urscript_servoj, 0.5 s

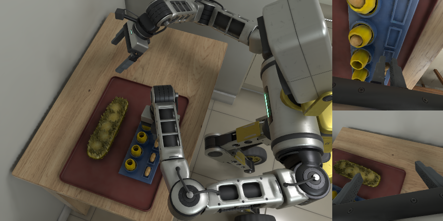R joints 76 42 -48 103 -120 90 34, 564 -193 961, 65 16 -74, 23 -97 -1, 110. L joints 93 14 -90 95 -92 100 -27, 421 29 814, 5 17 -98, -96 29 0, 11. Torso joints 245. Base. Camera 398 430 1725, 0 -48 -88, -100 -3 2
servoj([1.3266, 0.7380, -0.8310, 1.7939, -2.1018, 1.5719, 0.5945]) # right
rq_move(0) # right
servoj([1.6247, 0.2457, -1.5673, 1.6511, -1.5979, 1.7381, -0.4693]) # left
rq_move(229) # left
set_torso([0.245])
set_base([0.000, 0.000, 0.0000])

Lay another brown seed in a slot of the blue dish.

servoj([1.5953, 0.2462, -1.5899, 1.6567, -1.6272, 1.7102, -0.4625]) # left
rq_move(236) # left
